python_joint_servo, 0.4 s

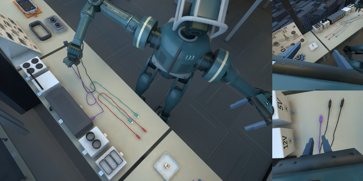R joints 25 101 -46 108 -106 77 119, 304 -575 97, -7 -35 -93, -98 20 0, 28. L joints -11 68 69 122 -59 95 -37, 306 359 403, 57 -60 -56, -82 -45 -35, 110. Torso joints 332. Base. Camera 760 -4 1038, -46 -11 -88, -45 88 12
right.servo_j([0.441, 1.768, -0.807, 1.893, -1.854, 1.338, 2.078])
right.gripper.move(0.028)
left.servo_j([-0.187, 1.194, 1.196, 2.128, -1.027, 1.654, -0.649])
left.gripper.move(0.110)
torso.move(0.332)
base.move(0.000, 0.000, 0.000)

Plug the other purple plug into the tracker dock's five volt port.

right.servo_j([0.427, 1.784, -0.911, 1.722, -1.791, 1.268, 2.152])
left.servo_j([-0.187, 1.193, 1.196, 2.129, -1.028, 1.655, -0.650])
